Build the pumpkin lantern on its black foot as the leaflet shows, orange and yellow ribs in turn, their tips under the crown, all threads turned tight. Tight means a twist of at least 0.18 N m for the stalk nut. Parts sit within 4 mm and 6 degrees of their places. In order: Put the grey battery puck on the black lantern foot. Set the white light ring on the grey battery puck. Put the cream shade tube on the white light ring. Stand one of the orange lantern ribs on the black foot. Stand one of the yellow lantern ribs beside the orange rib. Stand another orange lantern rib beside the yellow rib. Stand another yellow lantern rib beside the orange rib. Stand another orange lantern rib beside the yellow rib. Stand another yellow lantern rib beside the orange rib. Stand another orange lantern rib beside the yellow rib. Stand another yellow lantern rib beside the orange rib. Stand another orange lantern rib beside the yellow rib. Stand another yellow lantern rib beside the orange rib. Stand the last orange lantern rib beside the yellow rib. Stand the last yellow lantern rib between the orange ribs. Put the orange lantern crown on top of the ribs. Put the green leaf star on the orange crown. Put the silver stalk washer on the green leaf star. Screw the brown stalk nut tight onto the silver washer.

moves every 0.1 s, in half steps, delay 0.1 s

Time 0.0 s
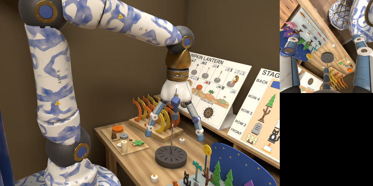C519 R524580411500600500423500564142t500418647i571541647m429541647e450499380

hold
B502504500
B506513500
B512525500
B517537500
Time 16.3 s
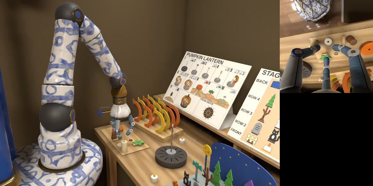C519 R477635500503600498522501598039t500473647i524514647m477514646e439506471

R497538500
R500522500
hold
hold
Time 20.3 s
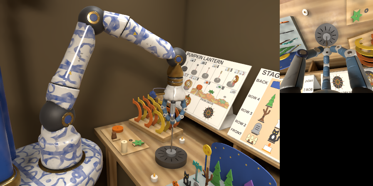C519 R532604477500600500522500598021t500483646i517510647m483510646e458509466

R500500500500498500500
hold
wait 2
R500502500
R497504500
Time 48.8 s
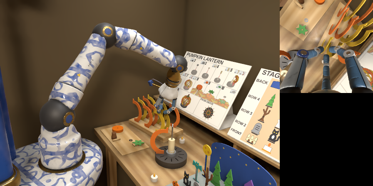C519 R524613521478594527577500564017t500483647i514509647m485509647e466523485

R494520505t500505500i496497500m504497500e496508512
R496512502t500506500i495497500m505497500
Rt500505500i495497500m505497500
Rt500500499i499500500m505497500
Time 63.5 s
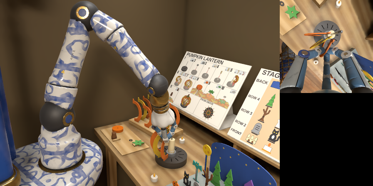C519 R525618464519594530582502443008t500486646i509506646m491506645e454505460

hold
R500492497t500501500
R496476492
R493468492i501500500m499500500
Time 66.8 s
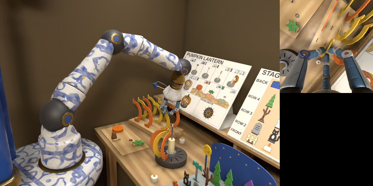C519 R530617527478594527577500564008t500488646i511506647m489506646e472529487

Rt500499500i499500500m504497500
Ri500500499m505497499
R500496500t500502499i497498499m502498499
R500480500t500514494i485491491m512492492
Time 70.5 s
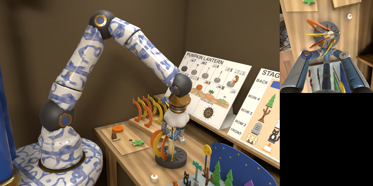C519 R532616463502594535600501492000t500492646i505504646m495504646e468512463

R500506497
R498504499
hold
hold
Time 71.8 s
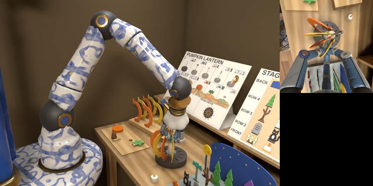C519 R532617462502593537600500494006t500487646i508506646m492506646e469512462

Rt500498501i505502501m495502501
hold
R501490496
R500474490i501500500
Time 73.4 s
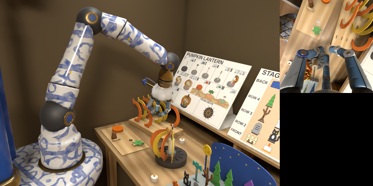C519 R517606503484595528588500548018t500483647i514508647m485508647e456509470

R484508615504476501500
R485508611504482501500
R487510592503488500500e501532546
R489508569503494500500
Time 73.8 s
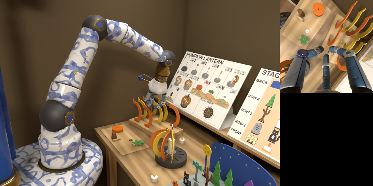C519 R513608528479594526578500563018t500483647i515508647m485508647e458516481

R493510542503498500500
R496516519
R497516508
hold
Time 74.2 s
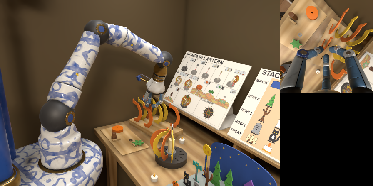C519 R511611536478594527577500564018t500483647i514508647m485508647e458520486

R500500500500500500500
R501500498
hold
hold
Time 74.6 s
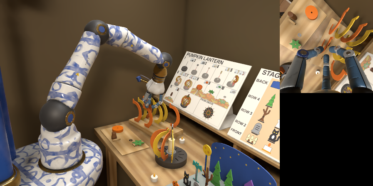C519 R511612536478594527577500564018t500483647i514508647m485508647e458521487

hold
R498510503
R495522506t500504500i498498500m502499500
R495526506t500506500i496497500m504498500
R495520504t500506500i495497500m504498500
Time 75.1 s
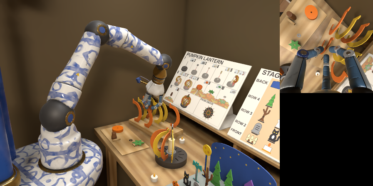C519 R510615537478594527577500564017t500484647i514508647m486508647e458521488

R496510502t500506500i495498500m504498500
R499504502t500506500i495498500m504497500
Rt500500499i499500500m505497500
Rm505496499
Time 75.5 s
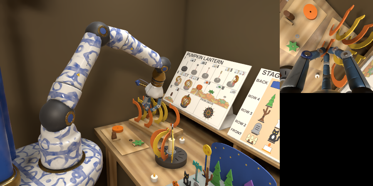C519 R510617538478594527577500564006t500490648i509506647m490507647e458522488

Ri501499499m506496499
R500496500t500509496i492494495m507495495
R500478500t500520490i479487486m518489486
R501462498t500528483i470482475m527483475
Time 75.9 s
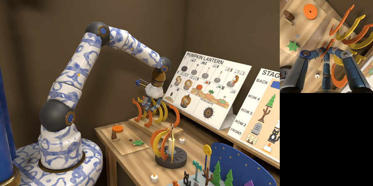C519 R510617538478594527577500564003t500489647i508505646m494505647e458522488

R502464494t500528482i470481473m528481473
R506472489498500499500
R517482467494502498500t500526482
R527488443492504497500
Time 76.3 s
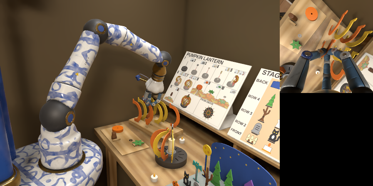C519 R510610537479594526577499564000t500492646i505505645m495505646e457519486

R542490417490504493500
R554490400487504490500e506490482
R560490392486506489500e509494484
R561492391486506489500e515496484
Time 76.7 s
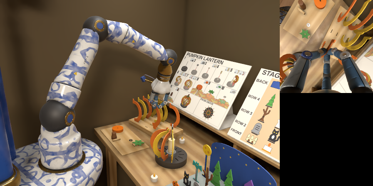C519 R519608519484597520579500561000t500492646i505505645m495505646e458517481

R562492389487508490500
R562492392488508493500
R561494391491510496500
R555498389496512499500m527480473
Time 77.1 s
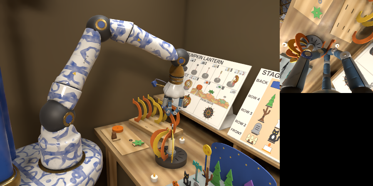C519 R533606495492599512582500557000t500492646i505505645m495505646e463516477

R535506389508514506500
R514512394519516511500e546504454
R495518416525516513500e539504457
R482522447523512512500
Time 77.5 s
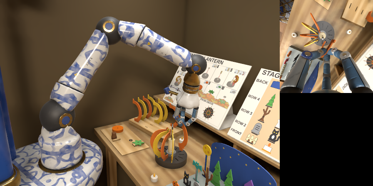C519 R542607471489598519588501548000t500492646i505505645m495505646e473517469

R486524472514506508500
R494522491t501526482m526479473
R498514499
hold
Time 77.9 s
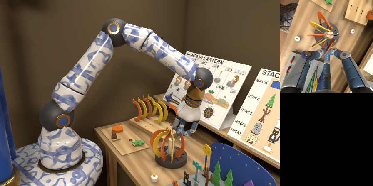C519 R539612464484594530590501543000t500492646i505505645m495505646e478518464

hold
hold
hold
R500500503
R502504504
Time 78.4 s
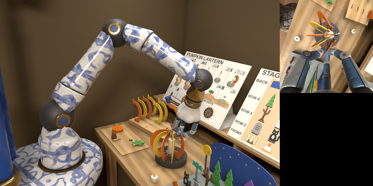C519 R539613464484594530590501543000t500492646i505505645m495505646e478518464

R502508504
R500510503
R500510500
R501510498503498500500t501526482m526478474
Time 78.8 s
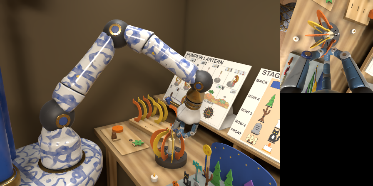C519 R539615465484594530590501543000t500492646i505505645m495505646e479519464

R501510498
R500510497502498501500
R500508497503498500500
R501506498503498500500
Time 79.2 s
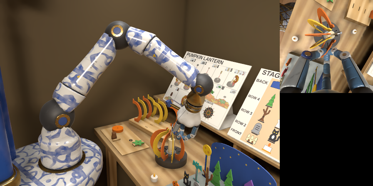C519 R539617464483593531590501545000t500492646i505505645m495504646e480520464

R500504500
R500502500
hold
Rt501526482m525478474
Rt501526482
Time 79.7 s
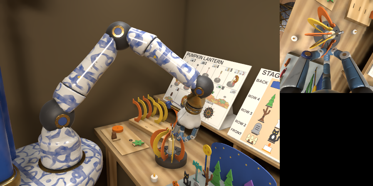C519 R539618464483593532589500545000t500492646i505505645m495504646e481521463

Rt501515491i483489487m516487487
Rt500502499i498499499m502499499
Rt500499500i501500500m499500500
Rt500499500i501500500m499500500
Rt500499499i501500499m499500499
Rt500499499i502501499m498501499
Rt500495499i505502500m494502500
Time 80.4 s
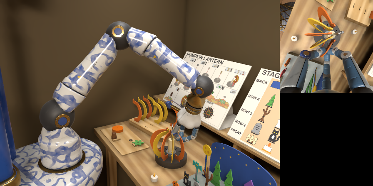C519 R539618464483593532589500545004t500489647i507506646m493506646e481521463

Rt500494500i506502501m494502501
Rt500496500
hold
R501492498
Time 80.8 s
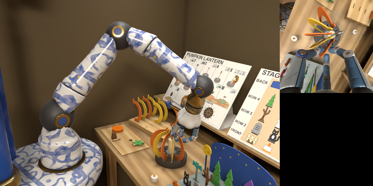C519 R539618464483593532589500545015t500483646i513508646m487508647e481521463

R503476492i501500500m499500500
R506468492i501500500
R504472498500498500500
R503474517498498499500
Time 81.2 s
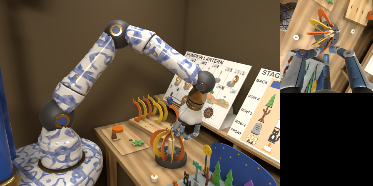C519 R540613463484593532589500545016t500483646i514509646m486508647e480519462

R502470544496496499500
R500466570494494498500
R498462593494492495500e470494537
R492464608494490495500
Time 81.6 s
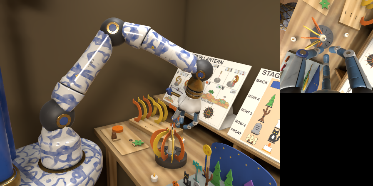C519 R540606474484595528587500549017t500483646i514509646m486508647e476518465

R486472616495490496500
R482482616495490496500
R476490617497492498500
R473496617500492500500
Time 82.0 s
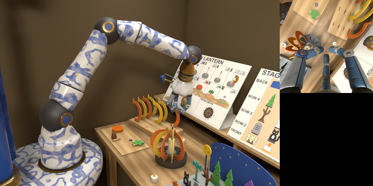C519 R537600500485596523584500555017t500483646i514509646m486508647e469518474

R473500614503492500500
R471504613503494500500e489524542
R469506616504494501500e492530544
R469508616505494504500e499534542
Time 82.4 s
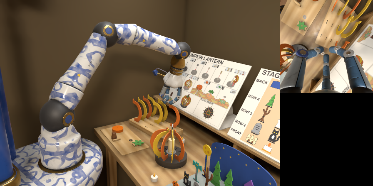C519 R530601525483596522580500559017t500483646i514509646m486508647e466522483

R473508614506494502500
R473512614506496502500
R473514614506496502500
R475520608506496502500
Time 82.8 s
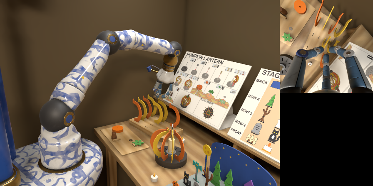C519 R523603551480595524578501563017t500483646i514509646m486508647e467531492

R477530595506498502500
R483536570
R490534540504500501500
R495526516
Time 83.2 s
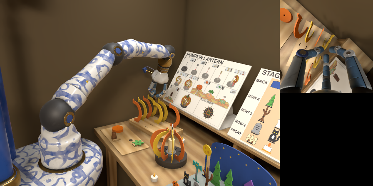C519 R518610569478594525577500564017t500483646i514509646m486508647e470543500

hold
hold
hold
hold
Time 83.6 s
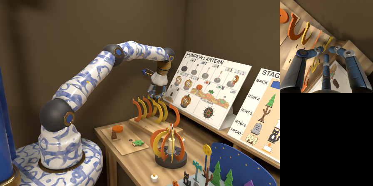C519 R518612570478594527577500564017t500483646i514509646m486508647e470545501

hold
R496510502
R494522505t500502500i498499500m503499500
R494524505t500504500i496498500m504497500
R494520505m505497500
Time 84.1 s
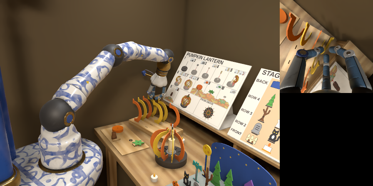C519 R517614571478594527577500564016t500484646i514508646m486508647e470545501

R498512503502500501500t500504501i496497500m505497500
Rt500504501i496497500m505497500
R500500500500500500500t500505500i496497500m505497500
Rt500500499i496497500m500500499
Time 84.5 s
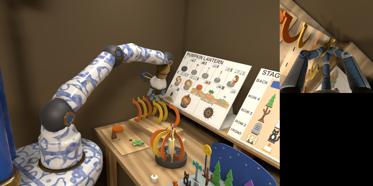C519 R517617572478594527577500564005t500488647i509506647m492505647e470546502

Ri495497500
R501496498t500508497i493496496m509494495
R501480498t500519491i482489486m522487486
R500460500t500527483i473483474m531482474
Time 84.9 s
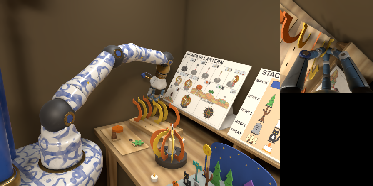C519 R516617572478594527577500564002t500488647i506504647m493505647e470546502

R497440500t500528481i470482471m532480470
R493422500498498499500t500527482
R486402495495496496500t500526482e492484494
R484390485494494495500m531481471e493480492
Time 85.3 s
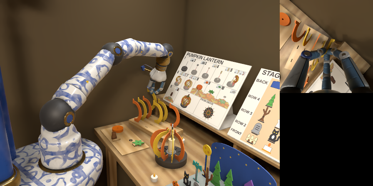C519 R516604572478594527576499564000t500491646i506504646m496504646e470542500

R491394461492492494500e491466481
R504410434489492492500
R519438410489492494500
R531466394491494496500
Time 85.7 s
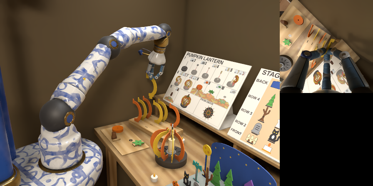C519 R515582563483596520573499568000t500491646i506504646m496504646e467535496

R543490385494494495500
R546506384495494496500
R546518387494496498500
R546526387496496499500e505478469
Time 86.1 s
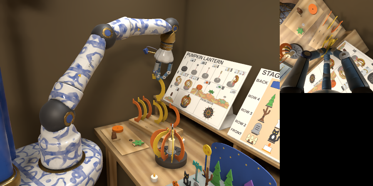C519 R523579539485598516570499571000t500491646i506504646m496504646e464523486

R545530389497496500500e510486473
R545536389499496502500
R544540391500494503500
R541542391500494503500
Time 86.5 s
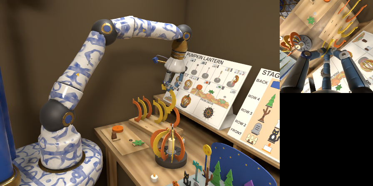C519 R534585515485598514568500573000t500491646i506504646m496504646e467519479

R537544393502494504500
R532550392504492505500
R528554391505490506500
R522556397504490508500e546522474
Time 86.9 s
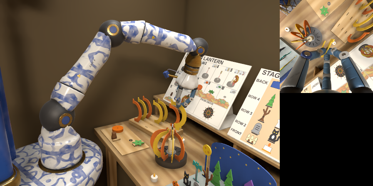C519 R542596491480597516564500577000t500491646i506504646m496504646e475520472

R511556411506490509500e543524479
R501554431506490509500
R497546460502494507500
R498534486
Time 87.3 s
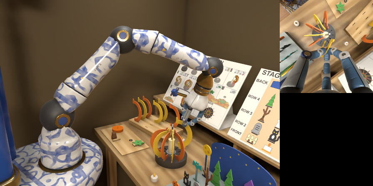C519 R545608471472594519558501582000t500491646i506504646m496504646e485525466

R498518499
hold
R500500500
hold
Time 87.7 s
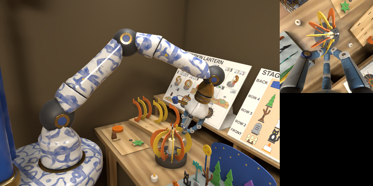C519 R544613469471594518557501582000t500491646i506504646m496504646e486527466

hold
R500500500
R503504500
R504508498
R504508498
R503510500
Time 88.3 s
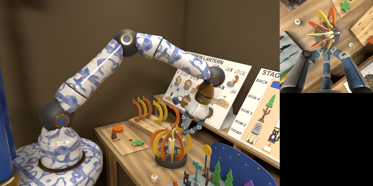C519 R545614469471594518557502582000t500491646i506504646m496504646e487527466

R500510500
R500510500
R499508502498502499500
R499508502498504499500
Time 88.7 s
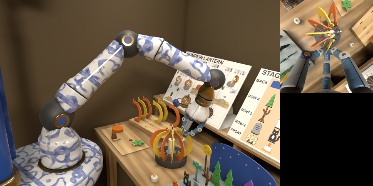C519 R545616469471594518557502582000t500491646i506504646m496504646e488528466

R499506502498504499500
R500506500
hold
hold
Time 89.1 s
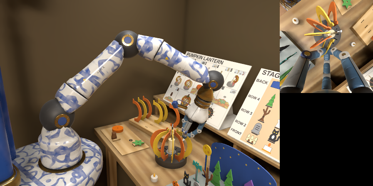C519 R545618469472594518559502581000t500491646i506504646m496504646e487528467

Rt500524484i473484475m528482474
Rt500511494i486492491m514491491
Rt500499500i500500501m501500500
Rt500499500i501500500m499500500
Rt500499499i501501499m499501499
Rt500499499i501501499m499501499
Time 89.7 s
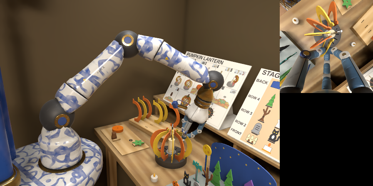C519 R545618469472594518559502581003t500488647i508505647m494505647e487528467

Rt500497499i502501499m497501499
Rt500494500i505503500m493503500
Ri505503500
Rt500498501m495502501
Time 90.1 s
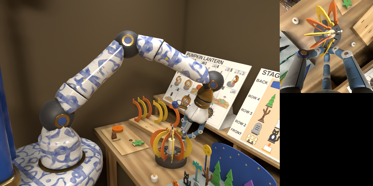C519 R545618469472594518559502581012t500484646i511507646m490507646e488528467

hold
R504486498t500501500i501500500
R509470494i501500500m498500500
R507466498500502500500
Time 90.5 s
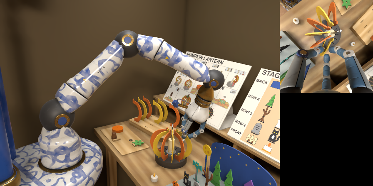C519 R546616469472594518559502581016t500483647i514508646m487509647e487528467

R500472507m499500500
R489474532497502498500
R476472557496504495500
R461472580498504493500e445472534
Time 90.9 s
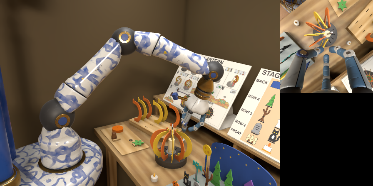C519 R545609473474595517560502580017t500483646i514508646m485509646e485526467

R450474598496506495500
R443482607498506496500
R439488609500506497500
R439494606498506499500
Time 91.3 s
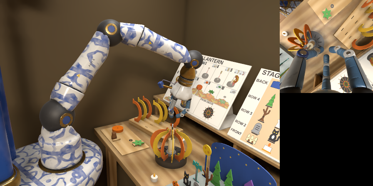C519 R533605495479596516564501577017t500483646i514508646m485509646e472519474

R438500608500508500500
R436504607502508501500
R435506604504508501500e460500530
R435510604504508501500
